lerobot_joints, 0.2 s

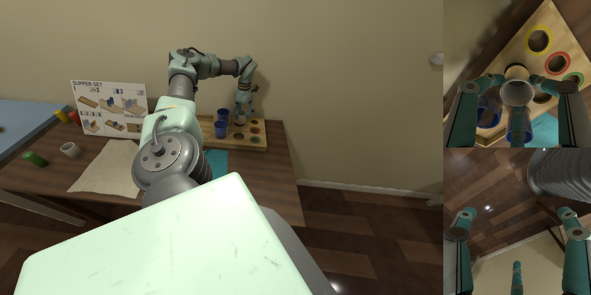R joints 96 49 -72 123 -124 135 116, 392 -223 278, 0 0 -100, 0 100 0, 142, tips 0 -82 147, 71 41 147, -71 41 147. L joints 101 77 -116 73 -110 91 -80, 424 621 99, 0 0 -100, 67 -74 0, 48, tips 0 31 146, 28 -16 146, -29 -16 146. Torso joints 367. Base. Head 65 50. Camera 58 72 597, 27 59 -77, 91 -42 0
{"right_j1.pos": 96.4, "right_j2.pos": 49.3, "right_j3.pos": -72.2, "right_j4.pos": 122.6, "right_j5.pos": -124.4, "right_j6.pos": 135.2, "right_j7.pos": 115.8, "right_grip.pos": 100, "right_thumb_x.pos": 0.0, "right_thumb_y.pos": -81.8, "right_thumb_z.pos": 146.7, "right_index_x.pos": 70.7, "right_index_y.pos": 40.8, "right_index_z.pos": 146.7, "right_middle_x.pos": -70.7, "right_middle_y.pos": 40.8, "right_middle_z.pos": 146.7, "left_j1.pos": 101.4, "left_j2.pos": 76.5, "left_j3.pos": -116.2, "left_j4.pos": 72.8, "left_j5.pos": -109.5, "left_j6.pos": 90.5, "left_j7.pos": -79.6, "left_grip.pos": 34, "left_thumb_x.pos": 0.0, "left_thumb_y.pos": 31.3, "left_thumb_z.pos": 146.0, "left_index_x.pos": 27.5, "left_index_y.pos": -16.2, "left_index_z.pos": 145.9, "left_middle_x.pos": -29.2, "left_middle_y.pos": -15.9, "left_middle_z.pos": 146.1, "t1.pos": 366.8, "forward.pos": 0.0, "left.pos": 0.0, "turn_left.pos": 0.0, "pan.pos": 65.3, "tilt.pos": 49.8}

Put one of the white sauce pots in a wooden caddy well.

{"right_j1.pos": 96.4, "right_j2.pos": 49.3, "right_j3.pos": -72.2, "right_j4.pos": 122.6, "right_j5.pos": -124.4, "right_j6.pos": 135.2, "right_j7.pos": 115.8, "right_grip.pos": 100, "right_thumb_x.pos": 0.0, "right_thumb_y.pos": -81.8, "right_thumb_z.pos": 146.7, "right_index_x.pos": 70.7, "right_index_y.pos": 40.8, "right_index_z.pos": 146.8, "right_middle_x.pos": -70.7, "right_middle_y.pos": 40.8, "right_middle_z.pos": 146.8, "left_j1.pos": 100.6, "left_j2.pos": 76.3, "left_j3.pos": -116.2, "left_j4.pos": 72.1, "left_j5.pos": -108.9, "left_j6.pos": 89.7, "left_j7.pos": -79.7, "left_grip.pos": 24, "left_thumb_x.pos": 0.0, "left_thumb_y.pos": 9.6, "left_thumb_z.pos": 137.5, "left_index_x.pos": 4.5, "left_index_y.pos": 0.8, "left_index_z.pos": 134.9, "left_middle_x.pos": -3.7, "left_middle_y.pos": 1.2, "left_middle_z.pos": 133.1, "t1.pos": 366.8, "forward.pos": -0.1, "left.pos": 0.1, "turn_left.pos": 0.0, "pan.pos": 65.2, "tilt.pos": 49.8}
